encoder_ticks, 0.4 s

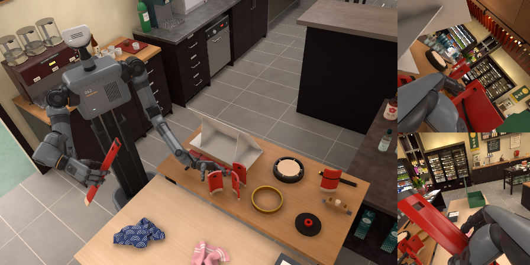R joints 39 21 14 106 54 -97 41, 629 -203 465, -1 74 -67, 100 0 -1, 23, tips 21 16 126, 26 70 127, 6 39 103, -15 69 123. L joints 11 1 -1 69 68 25 28, 695 264 109, 95 -32 2, -32 -95 3, 96, tips 17 12 122, 29 -104 124, 6 -106 124, -13 -40 66. Torso joints 824. Base. Camera 1557 -249 1361, -64 35 -68, 57 82 -12
2487,2290,2212,3259,2667,947,2514,23,21,16,126,26,70,127,6,39,103,-15,69,123,2175,2057,2035,2832,2817,2328,2369,96,17,12,122,29,-104,124,6,-106,124,-13,-40,66,824,0,0,2048

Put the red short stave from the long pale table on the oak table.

2488,2291,2213,3259,2667,946,2514,8,20,31,124,25,61,126,6,42,105,-14,63,122,2034,2079,2040,3044,2851,2188,2322,96,17,12,122,29,-106,123,6,-106,124,-13,-41,66,823,0,0,2048
